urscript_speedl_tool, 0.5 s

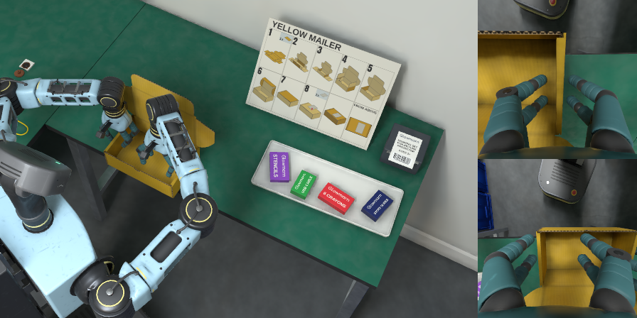R -160 1547 909, -8 99 -15, -88 0 47, 67, tips 18 -41 131, 19 42 131, -19 41 131, -19 -42 132. L -293 1630 1048, 0 100 0, -88 0 48, 31, tips 18 24 132, 19 -23 131, -19 -23 131, -19 23 131. Base. Camera 1692, 4 86 51, 100 -4 0

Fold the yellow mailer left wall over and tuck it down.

speedl(in_tool([-0.021, 0.005, -0.004, 0.00, 0.00, 0.00]), a=5) # right
rq_move(102) # right
set_thumb([0.000, 0.000, 0.000]) # right
set_index([0.000, 0.000, 0.000]) # right
set_middle([0.000, 0.000, 0.000]) # right
set_ring([0.000, 0.000, 0.000]) # right
speedl(in_tool([0.000, 0.000, 0.000, 0.00, 0.00, 0.00]), a=5) # left
rq_move(226) # left
set_thumb([0.000, -0.018, -0.001]) # left
set_index([0.000, 0.020, 0.000]) # left
set_middle([0.000, 0.015, 0.000]) # left
set_ring([0.000, -0.020, -0.001]) # left
set_base([0.000, 0.000, 0.000])
